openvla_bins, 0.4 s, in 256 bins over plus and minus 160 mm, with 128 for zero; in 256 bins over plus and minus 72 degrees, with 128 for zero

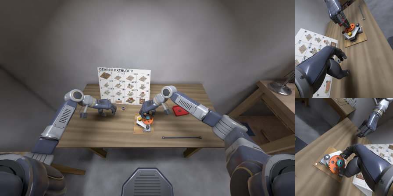R 5 120 694, 0 64 77, -99 8 -7, 38, tips 15 20 124, 24 73 125, 6 73 126, -10 40 66, -22 39 59. L -259 107 699, 0 64 77, -94 27 -23, 39, tips 15 -20 124, 24 -74 125, 6 -73 125, -10 -40 66, -22 -39 60. Base. Head 0 50. Camera 733, 0 -64 -77

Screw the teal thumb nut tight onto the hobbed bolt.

128 129 129 128 140 142 98 128 128 128 128 128 128 128 128 128 128 128 128 128 128 128 128 128 128 128 128 128 103 128 128 128 128 128 128 128 128 128 128 128 128 128 128 128 128 128 128 128 128
